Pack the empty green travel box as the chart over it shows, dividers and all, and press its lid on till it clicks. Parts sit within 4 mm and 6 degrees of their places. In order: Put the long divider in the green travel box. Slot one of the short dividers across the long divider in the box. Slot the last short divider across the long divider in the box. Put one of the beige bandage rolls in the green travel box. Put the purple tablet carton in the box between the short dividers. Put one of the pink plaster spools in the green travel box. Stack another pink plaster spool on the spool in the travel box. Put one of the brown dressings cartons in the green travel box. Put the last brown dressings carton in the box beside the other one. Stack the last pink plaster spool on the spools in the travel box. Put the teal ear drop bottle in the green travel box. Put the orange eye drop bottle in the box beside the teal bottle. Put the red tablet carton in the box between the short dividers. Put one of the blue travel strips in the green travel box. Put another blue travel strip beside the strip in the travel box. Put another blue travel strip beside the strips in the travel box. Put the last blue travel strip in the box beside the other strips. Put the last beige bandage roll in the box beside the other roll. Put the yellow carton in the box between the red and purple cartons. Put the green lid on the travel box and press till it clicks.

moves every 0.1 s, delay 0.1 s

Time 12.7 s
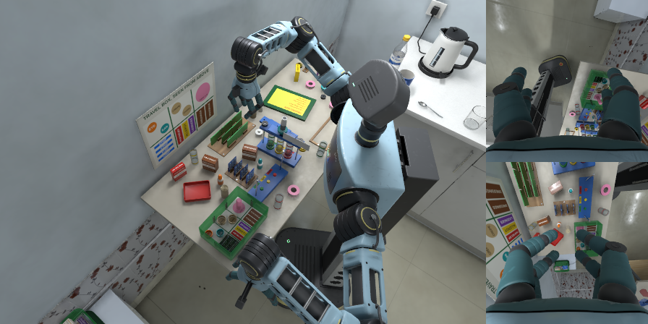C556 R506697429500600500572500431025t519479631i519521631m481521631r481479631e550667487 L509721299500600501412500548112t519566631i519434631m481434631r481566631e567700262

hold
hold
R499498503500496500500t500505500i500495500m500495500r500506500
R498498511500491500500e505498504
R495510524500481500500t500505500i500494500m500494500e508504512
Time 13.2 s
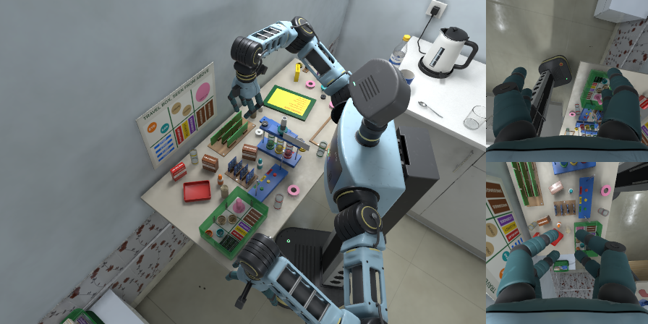C556 R505696430501600501574500433021t519482631i519519631m481519631r481482631e550667486 L509721298500600501412500548112t519566631i519434631m481434631r481566631e567700262

R492527534500472500500t500506498i500490497m500490497r500510497e509514520
R490543540500464500500t500501500i500498500m500498500r500502500
R490552540500459500500
R492555537500456500500t500499501r500497501
R496554533500454500500
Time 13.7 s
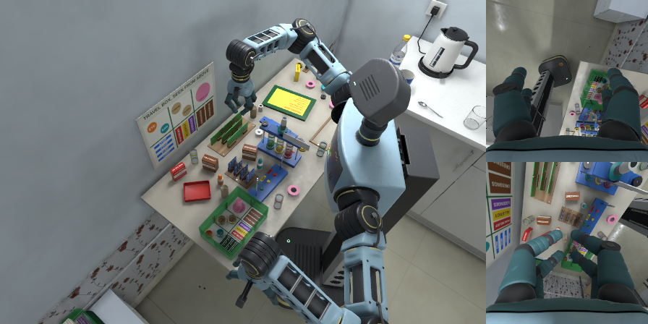C556 R501711445501600500597500474011t519486631i519513631m481513631r481487631e554674495 L509721299500600501412500548112t519566631i519434631m481434631r481566631e567700262

R500552528500454500500
R502550524500454500500
R502548522500454500500e512520514
R501546521500454500500
R500543522500454501500
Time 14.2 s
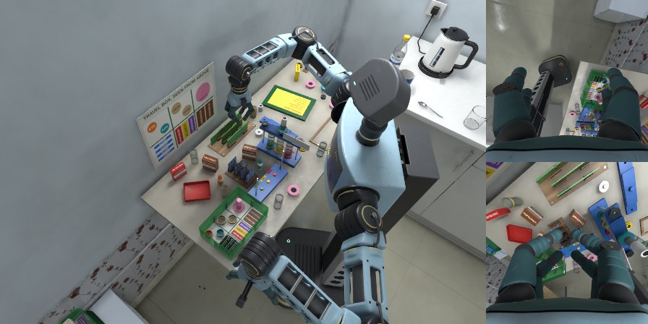C556 R501734456501600500590499543012t519486631i519514631m481514631r481486631e559687503 L509721299500600501412500548112t519566631i519434631m481434631r481566631e567700262

R498540524500454501500
R496536525499454500500
R494533526500454500500
R492531528500454500500
R490529529500454501500
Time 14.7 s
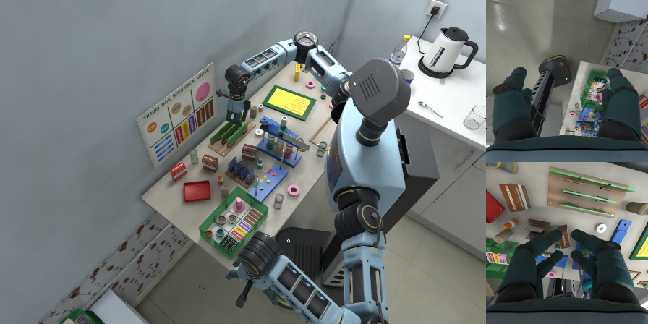C556 R499751467501600500541500591012t519486631i519514631m481514631r481486631e563694507 L509721299500600501412500548112t519566631i519434631m481434631r481566631e567700262

R488526530500454501500
R487524531500454501500
R486523531500454500500
R485523531500454500500
R485524531500454500500
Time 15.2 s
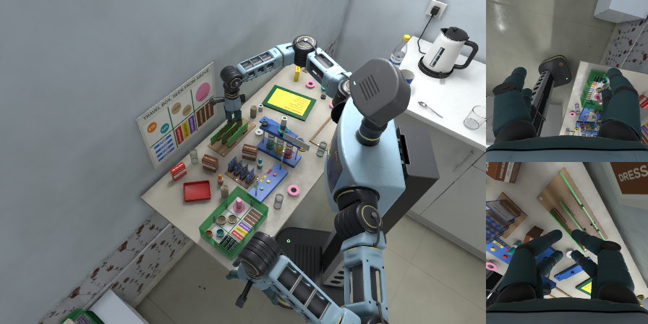C556 R493763480501600500472500596012t519486631i519514631m481514631r481486631e564699508 L509721299500600501412500548112t519566631i519434631m481434631r481566631e567700262

R485525530500456501500
R488525525500463501500
R491523519500472501500
R496518511500484501500
R498512505
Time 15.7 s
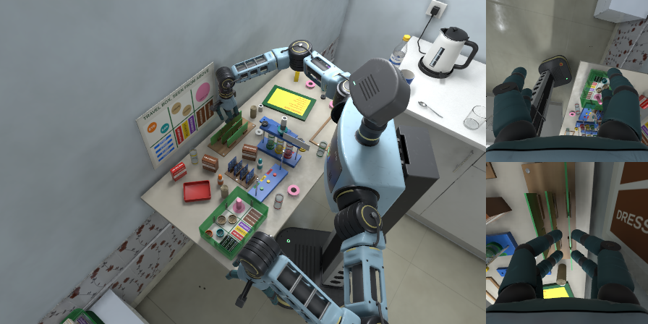C556 R488774492501600500425501566012t519486631i519514631m481514631r481486631e561703506 L509721299500600501412500548112t519566631i519434631m481434631r481566631e567700262

R501507501
R501504500
hold
hold
hold
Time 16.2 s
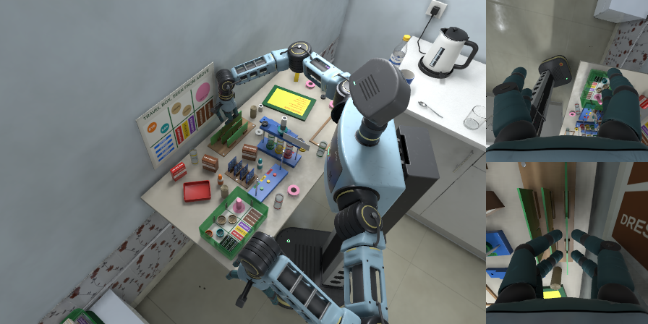C556 R487777492500600500423500564012t519486631i519514631m481514631r481486631e561705506 L509721299500600501412500548112t519566631i519434631m481434631r481566631e567700262

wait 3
R501510499500499500500
R500520499
R500525499
R500521500
R501513500
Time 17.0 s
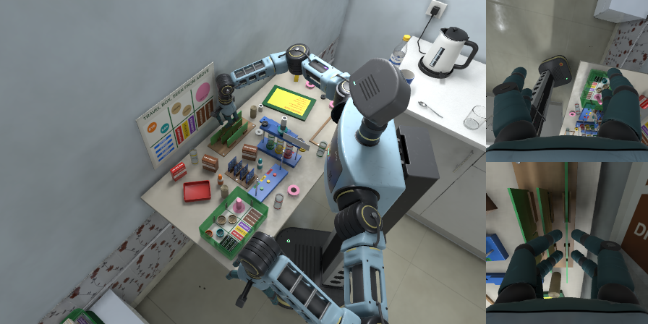C556 R487783492500600500422500563012t519486631i519514631m481514631r481486631e560707505 L509721299500600501412500548112t519566631i519434631m481434631r481566631e567700262

hold
hold
hold
hold
Rt500505500i500495500m500495500r500505500
hold
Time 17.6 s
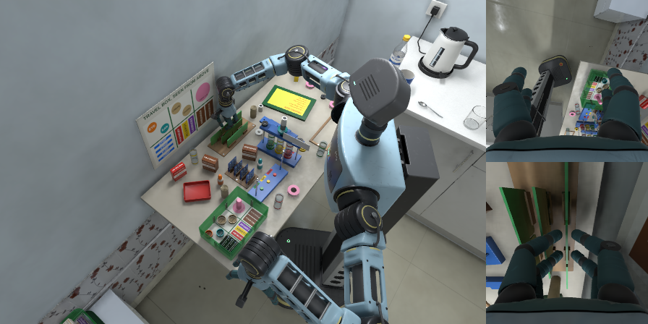C556 R487786492500600500422500563012t519486631i519514631m481514631r481486631e559708505 L509721299500600501412500548112t519566631i519434631m481434631r481566631e567700262

Rt500505500i500495500m500495500r500505500
Rt500505500i500495500m500495500r500505500
Rt500505500i500495500m500495500r500505500
Rt500502499i500497499m500498499r500502499
R501498500t500504497i500493496m500493496r500506496
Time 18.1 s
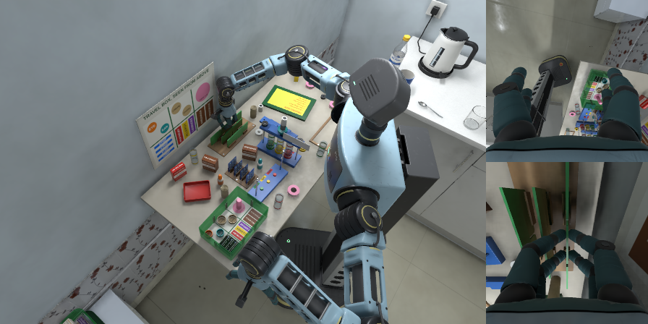C556 R487786492500600500422500563000t519493632i519509632m481508632r481492632e559708505 L509721299500600501412500548112t519566631i519434631m481434631r481566631e567700262

R501489500t500507496i500488494m500488494r500511494e498493500
R501476498t500508496i500487493m500487494r500512494
R502462491
R504453480i500488494
R507449465
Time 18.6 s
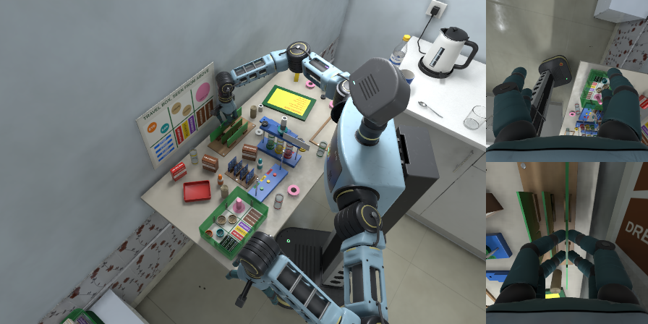C556 R487777490500600500422500563000t519493631i519507631m481507631r481492630e560705505 L509721299500600500412500548112t519566631i519434631m481434631r481566631e567700262

R508450452
R509453443
R510457438
R510461435500500499500
R510465433e474484479
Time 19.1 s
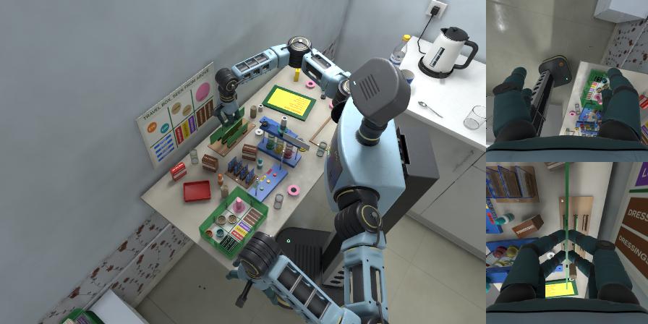C556 R489756468500600500422499563000t519493631i519507631m481507631r481492630e558698505 L509721299500600500412500548112t519566631i519434631m481434631r481566631e567699262

R509471430e472483475
R508478428
R507486426
R505492425
R504500425
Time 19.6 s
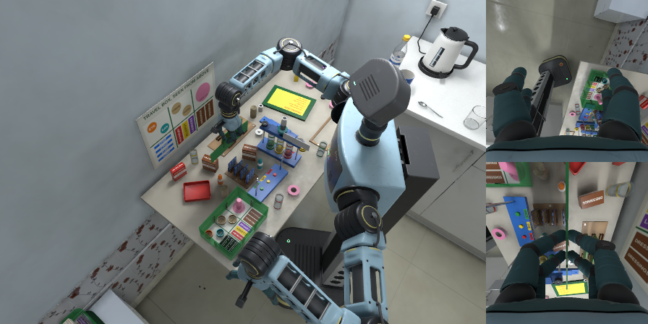C556 R492746437500600501422500563000t519493631i519507631m481507631r481492630e546692494 L509721299500600500412500548112t519566631i519434631m481434631r481566631e567700262

R503506425
R503511426
R504513426
R507516427
R510519428
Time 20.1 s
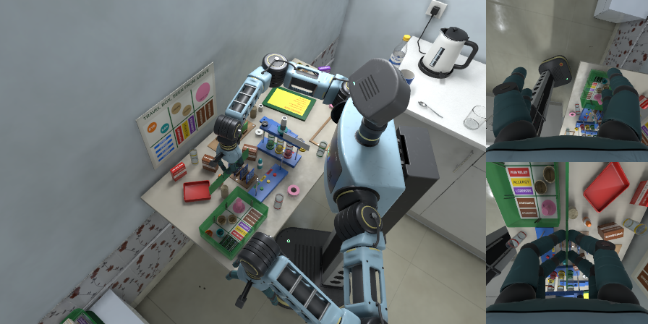C556 R492749404501600501422500563000t519493631i519507631m481507631r481492630e532692472 L509721299500600500412500548112t519566631i519434631m481434631r481566631e567700262

R512523430
R514526435
R513528449
R510527465
R505522482
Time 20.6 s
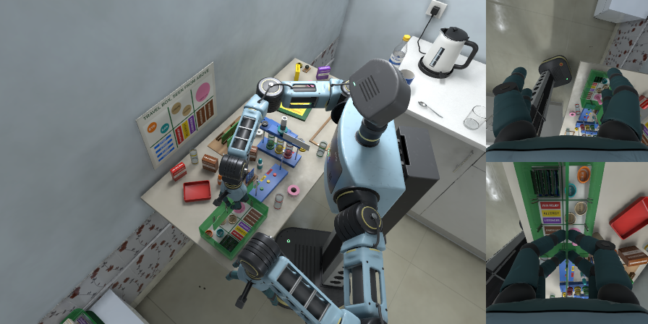C556 R496760375501600501422500563000t519493631i519507631m481507631r481492630e527698447 L509721298500600501412500548112t519566631i519434631m481434631r481566631e567700262

R503515494
R501508500
R501504501
hold
hold
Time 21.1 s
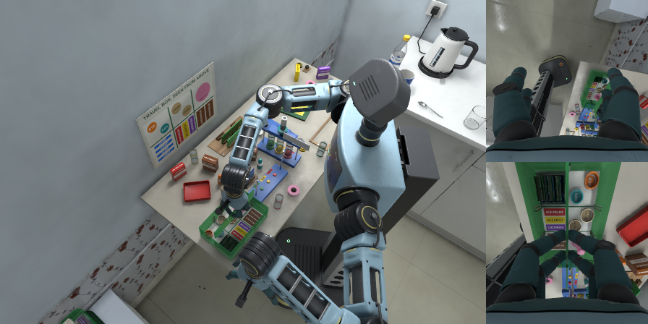C556 R496765372501600500422500563000t519493631i519507631m481507631r481492630e527701442 L509721299500600501412500548112t519566631i519434631m481434631r481566631e567700262

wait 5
R501499502
hold
hold
hold
R501500501499499502500
R500501501498499503500
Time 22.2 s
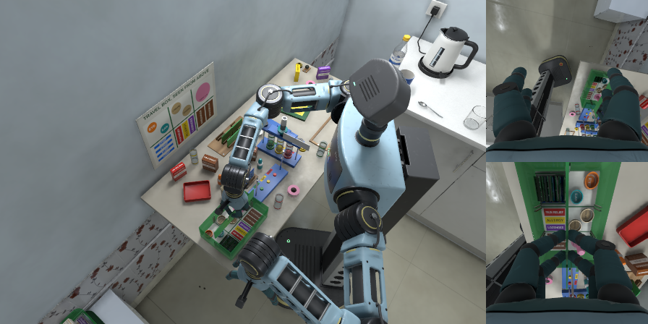C556 R496765373501600500422500563000t519493631i519507631m481507631r481492630e527701443 L509721299500600501412500548112t519566631i519434631m481434631r481566631e567700262

R500503501
R500504502
R501503503
R502502503
R502504502501500499500
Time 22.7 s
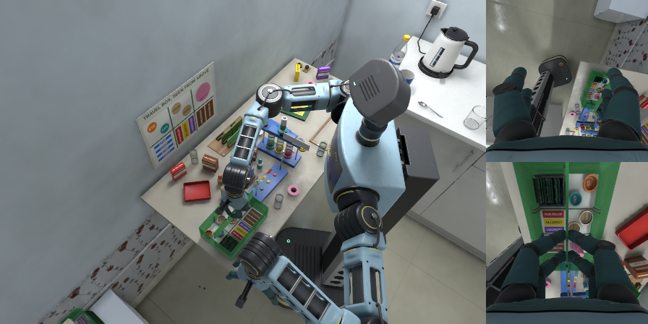C556 R496767373498600498422499562000t519493631i519507631m481507631r481492630e527701444 L509721299500600501412500548112t519566631i519434631m481434631r481566631e567700262

R501508500
R500515499501500499500
R501519499
R501520500
R502519501
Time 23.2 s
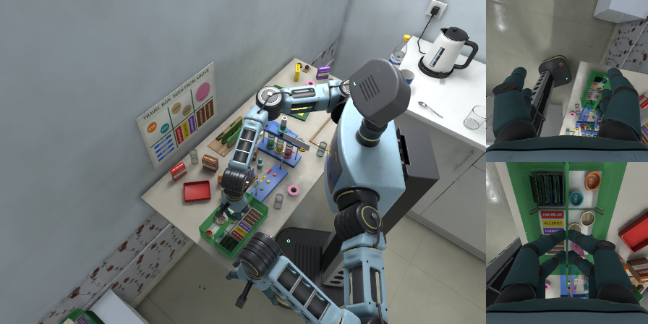C556 R495772373499600500422500562000t519493631i519507631m481507631r481492630e527704442 L509721299500600501412500548112t519566631i519434631m481434631r481566631e567700262

R501521501
R501525501
R501527501
R502524501
R501515501
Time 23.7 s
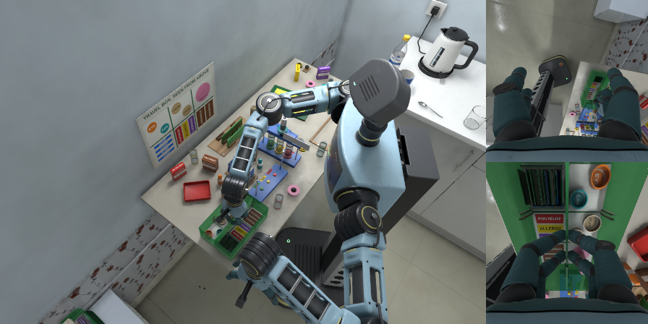C556 R496782372500600500422500562000t519493631i519507631m481507631r481492630e527709441 L509721299500600501412500548112t519566631i519434631m481434631r481566631e567700262

R501507501
hold
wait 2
Rt500504498i500494497m500494497r500506497
Rt500499500i500499500m500501500r500501500
Rt500498500i500502500m500502500r500498500
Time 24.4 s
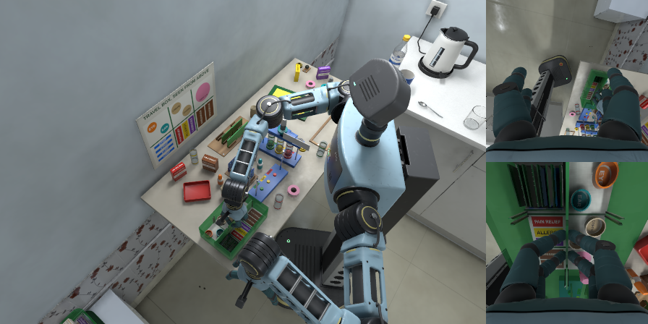C556 R495786373499600500422500562000t519493631i519508631m481507631r481492631e528711440 L509721299500600501412500548112t519566631i519434631m481434631r481566631e567700262

Rt500496500i500504500m500503500r500496500
hold
Rm500503500r500498500
hold
Rt500499500i500501500
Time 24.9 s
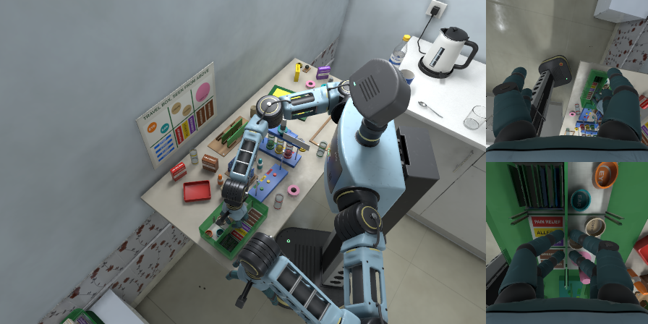C556 R495786373499600500422500562007t519488631i519512631m481511631r481488631e528711440 L509721299500600501412500548112t519566631i519434631m481434631r481566631e567700262

R502493501r500499500
R502481501
R501471501
R501467501
R501473501
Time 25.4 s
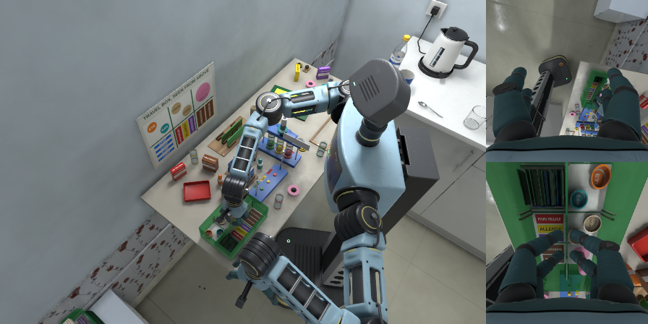C556 R495780373499600499422500563009t519488631i519512631m481512631r481488631e527709441 L509721299500600501412500548112t519566631i519434631m481434631r481566631e567700262

R502484501
hold
hold
hold
hold
R502492507500505500500t500492500i500508500m500509500r500492500
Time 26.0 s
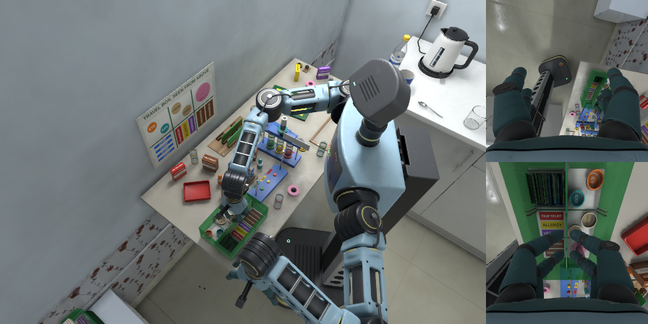C556 R495774373499600500422500562009t519488631i519512631m481512631r481487631e527705442 L509721299500600501412500548112t519566631i519434631m481434631r481566631e567700262

R502484514500513500500
R502480526500525500500m500507500
R502482535500536500500e499485532
R503486543500543500500
R503489547500547500500
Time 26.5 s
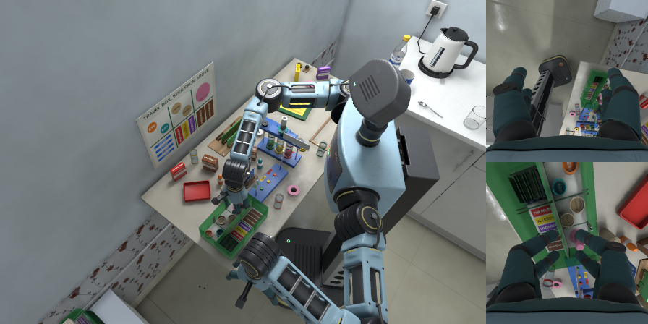C556 R496768381499600500446500584024t519480631i519520631m481520631r481480631e527702450 L509721299500600501412500548112t519566631i519434631m481434631r481566631e567700262

R503491550500548499500
R503493552500548499500
R502495555500548499500
R502497559501548500500
R502499564501548499500
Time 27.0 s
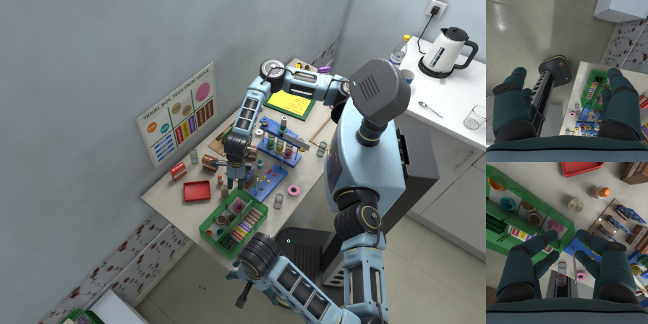C556 R497765404499600499515501599024t519480631i519520631m481521631r481480631e531697470 L509721299500600501412500548112t519566631i519434631m481434631r481566631e567699262

R501500568501548499500
R501502571500549499500
R501504572500549500500
R501505571500548500500e534500540
R501505568501548500500e534500535
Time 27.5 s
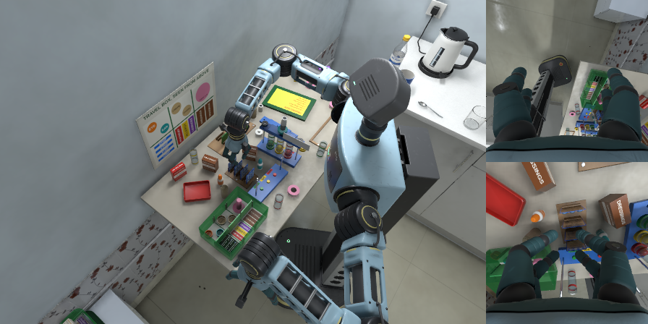C556 R498765434499600500578501563024t519480631i519520631m481521631r481480631e543697492 L509721299500600501412500548112t519566631i519434631m481434631r481566631e567700262

R501505565501548499500e531500528
R501506563501548499500
R500507560500548500500
R500507558500548500500
R501509556501547500500
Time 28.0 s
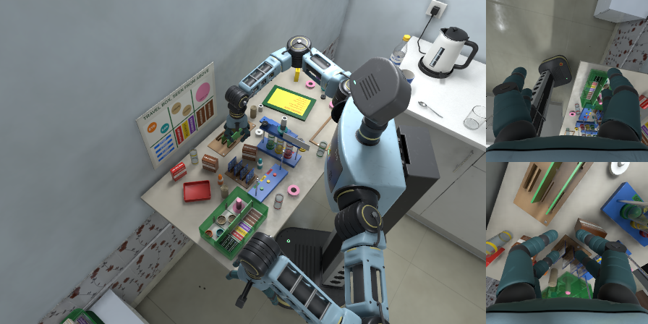C556 R498768461500600500600500494024t519480631i519520631m481521631r481480631e559698505 L509721299500600501412500548112t519566631i519434631m481434631r481566631e568699262

R501511553501545500500
R502514544501537500500
R501516532501528500500
R501514518501516500500
R501511508
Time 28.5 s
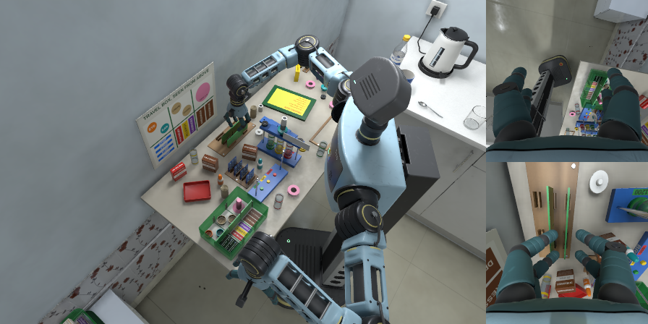C556 R499774481500600500580500440024t519480631i519520631m481521631r481480631e568700510 L509721299500600501412500548112t519566631i519434631m481434631r481566631e568699262

R501507502500502501500
hold
hold
R501500500
hold
hold
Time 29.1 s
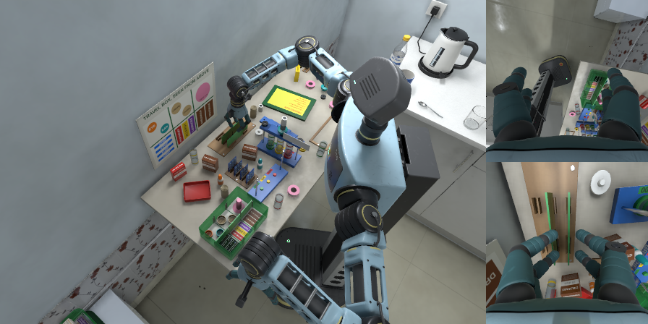C556 R499777482500600500578500437024t519480631i519520631m481521631r481480631e568701510 L509721299500600501412500548112t519566631i519434631m481434631r481566631e568699262

hold
hold
R501500499
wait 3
R502502498t500504500i500495500m500495500r500504500
R503505497500500499500
R503512497t500504500i500495500m500495500r500504500
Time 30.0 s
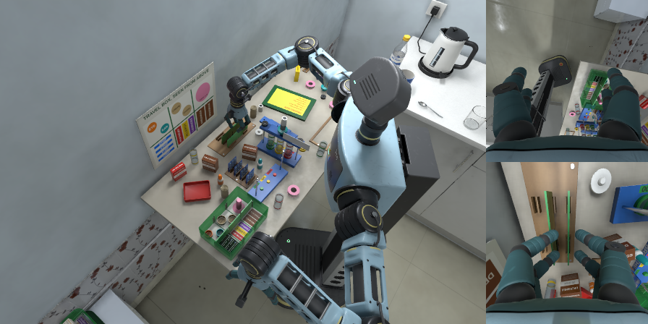C556 R499777482500600500578500437020t519482631i519518631m481519631r481481631e568701510 L509721299500600501412500548112t519566631i519434631m481434631r481566631e568699262

R502518499i500496499m500496499r500503499
R501520499t500509497i500485494m500485494r500515495
R502519500t500503499i500495498m500495498r500505498e496503498
R501512500t500508497i500488495m500487495r500512495
Rt500497502i500507503m500507503r500494503
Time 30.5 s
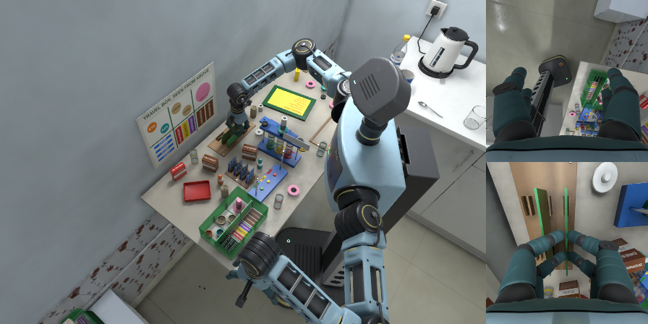C556 R500785481501600500578500437003t519489629i519508628m481508628r481491628e566704509 L509721299500600501412500548112t519566631i519434631m481434631r481566631e568699262

Ri500509504m500509504r500493504
Rt500495502i500511504m500510504r500493504
Rt500498501i500504502m500504502r500497502
Rt500504500i500495500m500495500r500506500
hold
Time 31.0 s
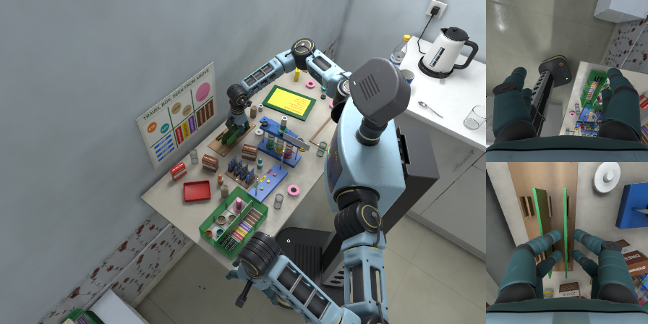C556 R499786481501600500578500437014t519486631i519516632m481515632r481485632e566703509 L509721299500600501412500548112t519566631i519434631m481434631r481566631e567699262

Rt500505500i500494499m500493499r500507499
Rt500505500i500494499m500494499r500507499
Rt500505500i500495500m500495500
Rt500501500i500499500m500499500r500501500
Rt500503498i500495497m500494497r500506497
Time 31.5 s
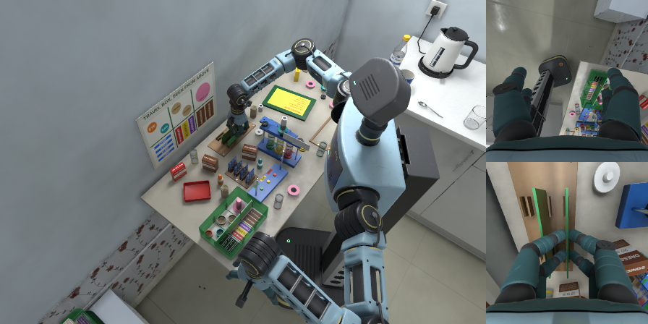C556 R499785481500600500578500437000t519492632i519509632m481509632r481492632e566703509 L509721299500600501412500548112t519566631i519434631m481434631r481566631e567699262

Rt500506497i500490495m500489495r500511495
Rt500508496i500487494m500486493r500514493
hold
R502498500
R502488500m500488494
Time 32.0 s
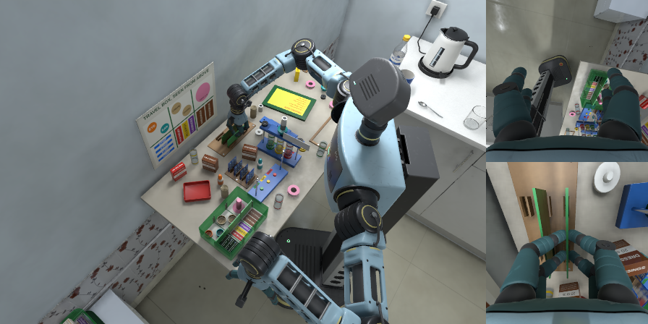C556 R499785481501600500578500437000t519493631i519507631m481507631r481493631e566703509 L509721299500600501412500548112t519566631i519434631m481434631r481566631e567699262

R501476499
R501464491500496500500
R501457479500490500500
R501458461500481500500
R501464445500473500500
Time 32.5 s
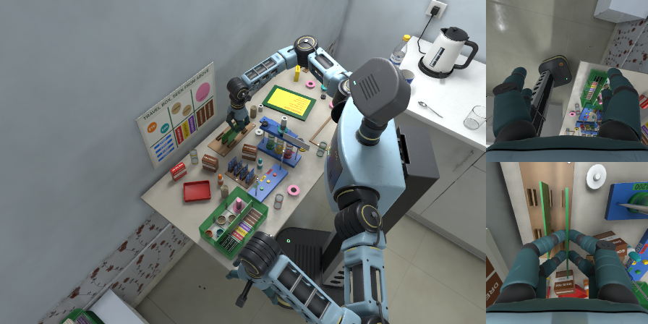C556 R499773477500600500582500442000t519493631i519508631m481507631r481493631e567701509 L509721299500600500412500548112t519566631i519434631m481434631r481566631e567699262

R501471433500468499500e470487482
R501477428500466499500e463487475
R502482426500465499500
R503486426499466500500
R504489426499466500500
